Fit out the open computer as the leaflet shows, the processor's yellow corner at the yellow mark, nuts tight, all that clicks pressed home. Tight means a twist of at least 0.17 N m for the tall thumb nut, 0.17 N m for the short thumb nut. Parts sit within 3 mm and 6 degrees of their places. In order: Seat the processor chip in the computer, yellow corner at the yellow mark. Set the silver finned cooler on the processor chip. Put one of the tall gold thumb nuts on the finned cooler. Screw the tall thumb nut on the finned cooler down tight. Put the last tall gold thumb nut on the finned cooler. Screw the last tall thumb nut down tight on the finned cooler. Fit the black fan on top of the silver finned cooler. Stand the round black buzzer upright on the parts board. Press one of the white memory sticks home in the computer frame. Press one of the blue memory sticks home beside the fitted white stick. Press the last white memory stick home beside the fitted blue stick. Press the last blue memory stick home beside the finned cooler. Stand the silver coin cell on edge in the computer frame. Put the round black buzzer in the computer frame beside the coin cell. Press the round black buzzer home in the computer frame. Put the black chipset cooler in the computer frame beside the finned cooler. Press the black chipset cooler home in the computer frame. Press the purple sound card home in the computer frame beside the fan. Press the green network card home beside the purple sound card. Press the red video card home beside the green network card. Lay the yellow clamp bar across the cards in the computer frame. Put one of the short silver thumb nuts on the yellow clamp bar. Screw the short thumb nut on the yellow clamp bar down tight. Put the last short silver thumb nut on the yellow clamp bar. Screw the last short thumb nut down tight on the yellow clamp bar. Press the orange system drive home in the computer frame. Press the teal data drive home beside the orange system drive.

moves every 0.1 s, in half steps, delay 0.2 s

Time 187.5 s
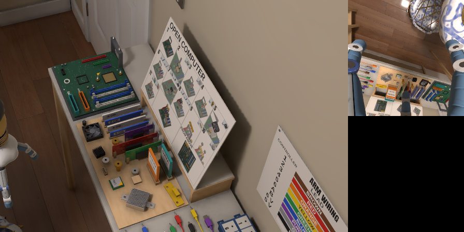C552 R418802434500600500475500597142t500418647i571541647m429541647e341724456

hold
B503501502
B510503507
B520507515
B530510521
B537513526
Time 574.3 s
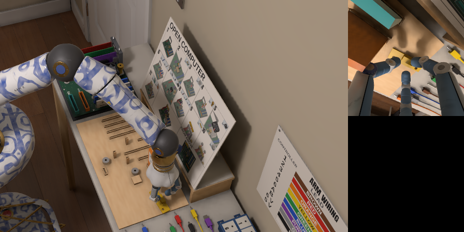C552 R515866464500600499554500416022t500480647i516509646m483510646e450764495

hold
hold
R499510498
R499522498
R499526498
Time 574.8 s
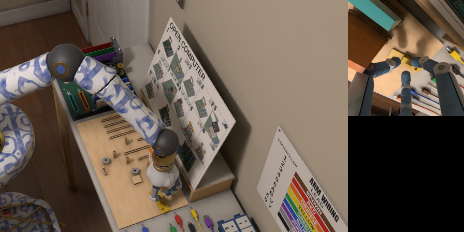C552 R515866465500600499554499416022t500480647i516509646m483510646e450764495

R499522498e508514503
R499516498
R500508500
R500502500
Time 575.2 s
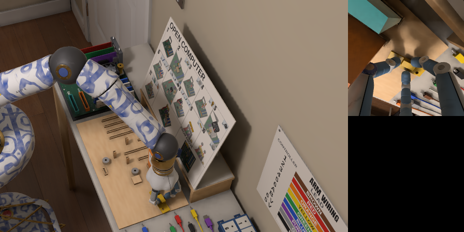C552 R515872464500600500554500416022t500480647i516509646m483510646e452767495

Rt500503500i498499500m502499500
Rt500505500i496498500m504498500
Rt500505500
Rt500502500i498499500m502499500
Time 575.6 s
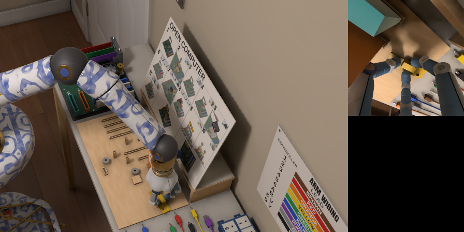C552 R515872465500600500554500416019t500483647i515509647m485509646e452767495

Rt500503498i495497497m504497497
Rt500505497i492495496m507496496
Rt500507497i490494495m509495495
Rt500506497i490495495m510496495
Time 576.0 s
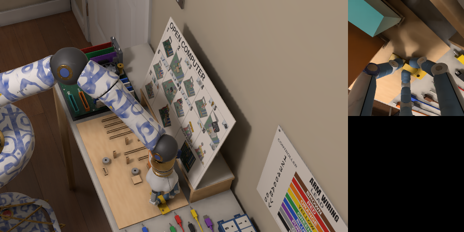C552 R515872464500600500554500416012t500487645i513507646m487506645e452767495

Rt500507497i489495495m511495495
Ri488495494
Rt500508497i487494493m512494494
R500496500
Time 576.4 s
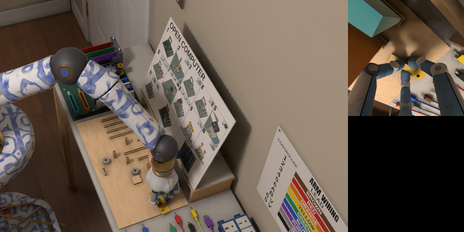C552 R515872464500600499554500416010t500489645i512506646m488506645e452767495

R500482500m513494493
R500462500t500507496
R500430500
R500402500
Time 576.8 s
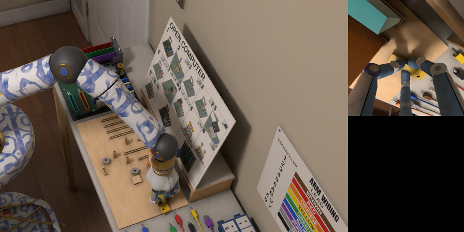C552 R515868464500600499554499416009t500489645i512506646m488506645e451765495

R497386503501498502500
R495386510501492502500
R487400537498476501500
R478422566498460501500
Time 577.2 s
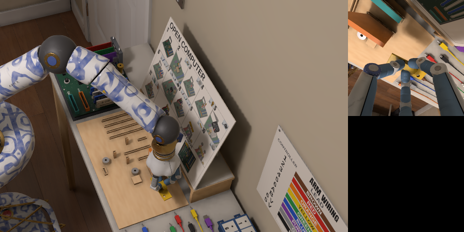C552 R514846465500600500556500417009t500489645i512506646m488506645e444755496

R469454593501444502500
R465482607501434502500
R463498614498428501500
R462502615498428501500
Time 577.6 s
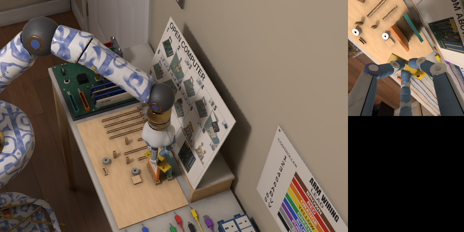C552 R508835483501600500582499443009t500489645i512506646m488506645e433745501

R463502614501430502500
R465500612501430502500
R462502612501430502500i486495493m513495494e472490529
R462502612501430502500
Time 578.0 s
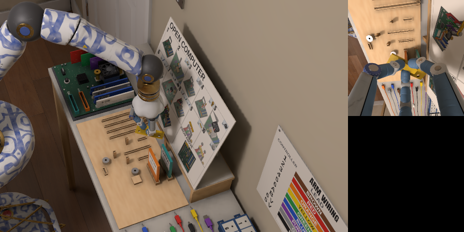C552 R501836507500600499600499493009t500489645i512506646m488506645e425741507

R462502612501430502500
R464502611500430500500
R462502612500430500500
R462502612501430502500
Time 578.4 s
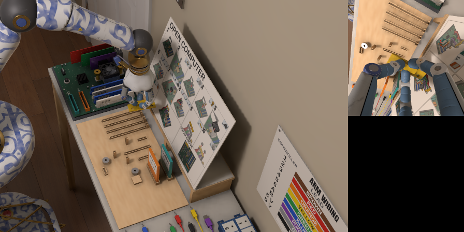C552 R493836531500600499590500544009t500489645i512506646m488506646e421739513

R464502611501430502500m514495493
R464502611501430502500
R464502611500432500500
R463502614502430499500
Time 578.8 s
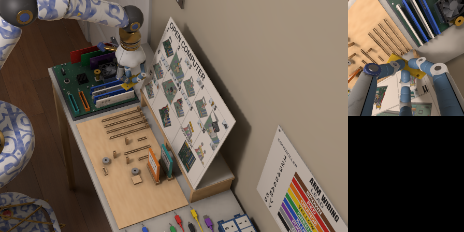C552 R485837555500600499556501583009t500489645i512506646m488506646e420741519

R462502612503430500500
R462502609503430500500
R464502611503430500500
R464504611502432499500
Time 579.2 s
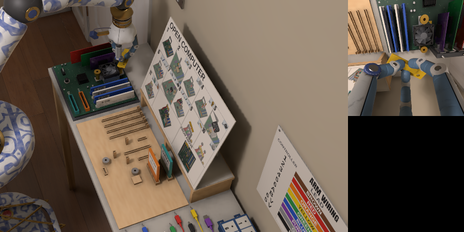C552 R477837579500600499507501600009t500489645i512506646m488506646e421747527

R467520597502440499500
R473536579502450499500
R484542548503470500500
R494540521501488502500
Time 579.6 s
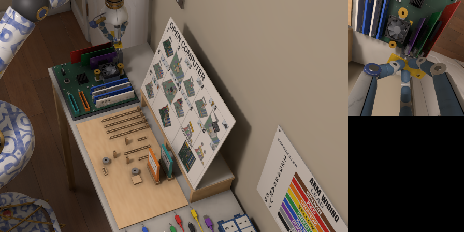C552 R470841600500600499463500593009t500489645i512506646m488506646e423756538

R500528506t500506497m514495492
R500516500502500499500
hold
hold
